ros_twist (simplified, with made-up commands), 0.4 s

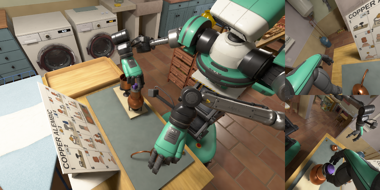R 479 -212 209, -1 2 -100, 17 99 2, 36, tips 15 21 124, 24 71 126, 7 72 125, -10 42 57, -22 41 52. L 634 96 214, -1 0 -100, -94 -34 1, 81, tips 15 1 124, 24 -94 125, 7 -94 126, -10 -40 66, -21 -39 59. Camera 818 180 694, -48 -49 -73, -75 66 5

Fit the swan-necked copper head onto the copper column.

right_twist: {linear: {x: -0.001, y: -0.001, z: 0.021}, angular: {x: 0.00, y: 0.00, z: 0.00}}
right_gripper: {position: 0.040}
right_thumb: {thumb_x: 0.000, thumb_y: 0.003, thumb_z: 0.000}
right_index: {index_x: 0.000, index_y: 0.000, index_z: 0.000}
right_middle: {middle_x: 0.000, middle_y: 0.000, middle_z: 0.000}
right_ring: {ring_x: 0.000, ring_y: -0.001, ring_z: 0.010}
right_little: {little_x: 0.002, little_y: -0.005, little_z: 0.014}
left_twist: {linear: {x: -0.020, y: -0.014, z: -0.019}, angular: {x: 0.00, y: 0.00, z: 0.00}}
left_gripper: {position: 0.080}
left_thumb: {thumb_x: 0.000, thumb_y: 0.000, thumb_z: 0.000}
left_index: {index_x: 0.000, index_y: 0.000, index_z: 0.000}
left_middle: {middle_x: 0.000, middle_y: 0.000, middle_z: 0.000}
left_ring: {ring_x: 0.000, ring_y: 0.000, ring_z: 0.000}
left_little: {little_x: 0.000, little_y: 0.000, little_z: 0.000}
